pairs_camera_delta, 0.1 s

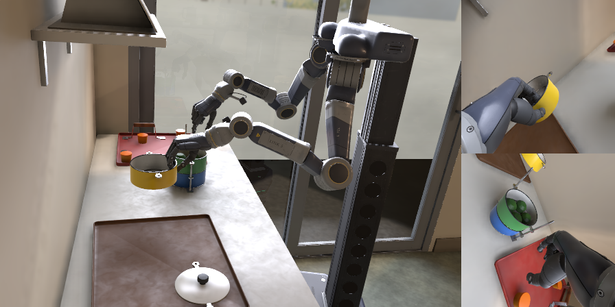R -118 -97 1702, -30 81 50, -69 18 -70, 36, tips 15 12 125, 15 82 126, 6 44 74, -10 40 66, -22 39 59. L -164 37 1281, -45 83 34, 89 42 16, 1, tips 16 -37 124, 21 -54 126, 4 -51 124, -13 -51 122, -27 -60 109. Base. Camera 706, 9 -92 -37

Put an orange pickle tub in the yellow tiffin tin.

R: position x=-12 y=-14 z=+52 rotation rx=-1.1 ry=+6.9 rz=+3.4 grip=+1 thumb thumb_x=+0 thumb_y=-1 thumb_z=+0 index index_x=+0 index_y=+1 index_z=+0 middle middle_x=-1 middle_y=-1 middle_z=+0 ring ring_x=+0 ring_y=+0 ring_z=+0 little little_x=+0 little_y=+0 little_z=+0 | L: position x=+15 y=-40 z=+34 rotation rx=+0.0 ry=+0.7 rz=+0.8 grip=-1 thumb thumb_x=+0 thumb_y=-10 thumb_z=-3 index index_x=+0 index_y=+7 index_z=-2 middle middle_x=+0 middle_y=+0 middle_z=+0 ring ring_x=+0 ring_y=+1 ring_z=-1 little little_x=+0 little_y=+0 little_z=+0 | base forward=+0 left=+0 turn_left=+0.0
